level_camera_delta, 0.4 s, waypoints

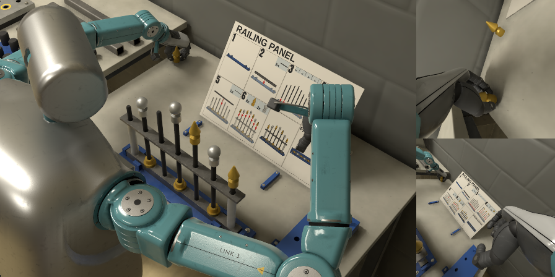R 194 766 733, -16 98 6, 43 1 90, 27, tips 16 18 106, 16 76 108, 6 44 74. L -109 1097 1421, -13 94 31, -92 1 -39, 15, tips 15 -31 124, 25 -62 126, 6 -61 125. Base. Camera 1117, 0 73 69, 100 0 0

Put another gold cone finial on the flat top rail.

R500500500500500500501t500500500i500500500m500500500 L503457469500513500485t501489497i498509497m500503499 B500500500
